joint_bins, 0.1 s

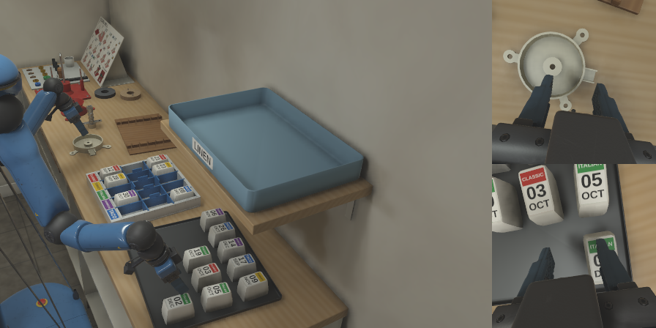R joints 59 20 97 21 -100 -46, 413 -619 99, 43 -4 -90, -10 -99 -1, 58. L joints 30 -7 135 12 -108 -25, 398 349 112, 39 0 -92, 0 -100 0, 55. Torso joints 712. Base. Camera 21 -1544 1141, 45 71 -54, 86 -51 6

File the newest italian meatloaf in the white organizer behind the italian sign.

132 133 121 129 129 125 158 128 128 128 128 128 128 149 128 128 128 128
